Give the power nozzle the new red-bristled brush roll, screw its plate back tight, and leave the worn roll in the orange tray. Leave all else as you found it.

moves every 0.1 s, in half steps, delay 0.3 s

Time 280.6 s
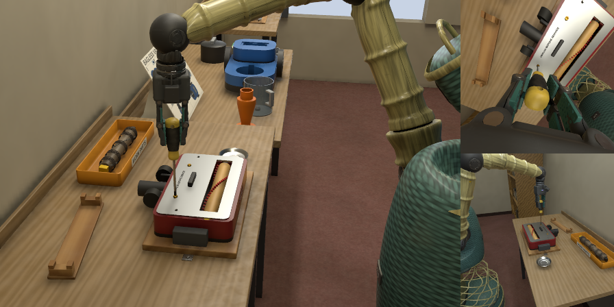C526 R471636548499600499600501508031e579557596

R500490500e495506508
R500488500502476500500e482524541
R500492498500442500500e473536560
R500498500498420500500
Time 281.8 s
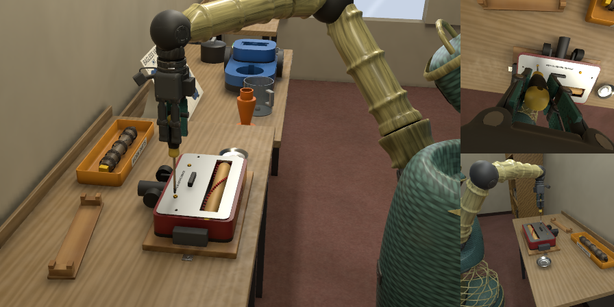C526 R471635548499600500507500600031e566576621

R502500500500408498500e485522515
R500500500500400500500
R500498500500394500500
R500500502500392500500
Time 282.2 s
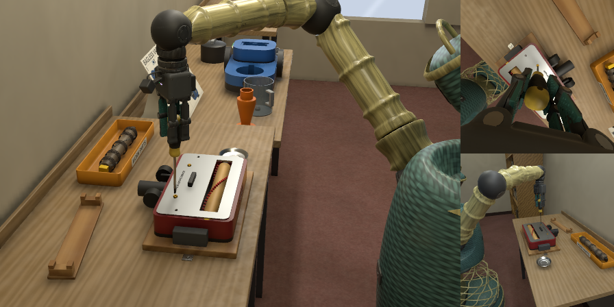C526 R471635548500600500438500579031e561584626

R500500502498392500500
R500500500500392500500
R498500500500392500500
R498500500500392500500
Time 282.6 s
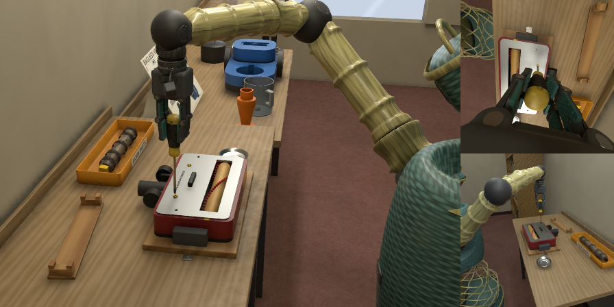C526 R471634548499600500400499500031e556593631

R498500502500392500500
R498498500500390500500
R498500500500392500500
R498502498500392500500
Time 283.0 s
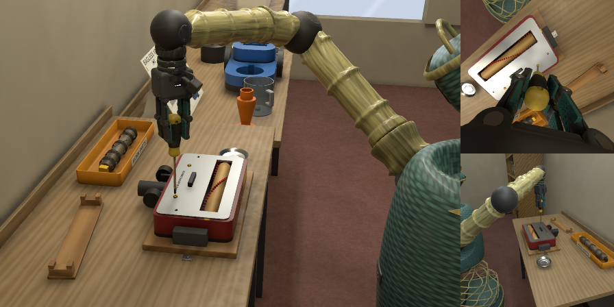C526 R471635549499600500425500434031e551601634

R498502498500394500500
R498506498500424500500
R500514500
R502510500500512500500
